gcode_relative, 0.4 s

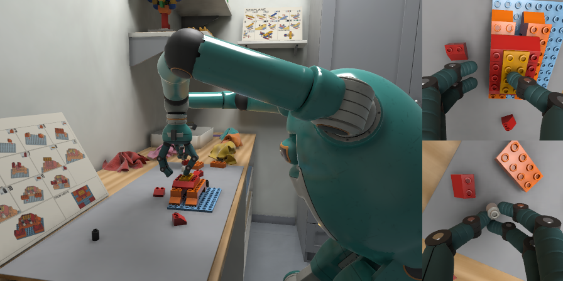R 567 -369 62, -12 6 -99, -59 80 12, 1, tips 0 -11 144, 12 14 147, -12 0 143. L 487 7 95, -1 -1 -100, -100 3 1, 36, tips 0 26 144, 12 -27 146, -12 -27 146. Base. Camera 259 883 338, 14 -98 -16, -99 -14 1

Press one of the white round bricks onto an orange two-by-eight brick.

T1 G91 G1 X0.0 Y0.0 Z0.0 A0.0 B0.0 C0.0 S0.0
T1 M100 (thumb) 0.0 0.0 1.6
T1 M100 (index) 0.0 -1.4 -0.8
T2 G91 G1 X-0.7 Y-0.3 Z17.9 A0.0 B0.0 C0.0 S41.0
T2 M100 (thumb) 0.0 2.3 1.6
